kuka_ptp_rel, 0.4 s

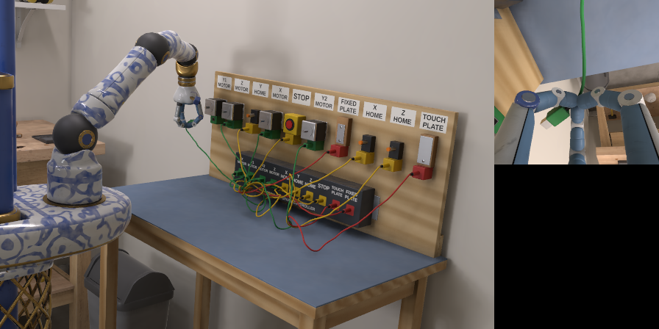R joints -5 45 37 63 -26 73 -97, 601 252 203, 10 6 -99, -72 70 -3, 0, tips 0 -6 134, 7 5 130, -8 6 134. Torso joints 578. Base. Camera -685 -1463 582, 66 72 -23, 74 -66 7

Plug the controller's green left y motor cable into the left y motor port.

PTP_REL {A1 -3.65, A2 3.15, A3 -4.52, A4 -7.55, A5 -0.08, A6 1.94, A7 12.70}
GRIP(0.0)
SET_thumb({thumb_x 0.0, thumb_y -0.9, thumb_z 0.5})
SET_index({index_x 2.3, index_y 1.3, index_z 2.0})
SET_middle({middle_x -1.8, middle_y 0.4, middle_z 1.4})
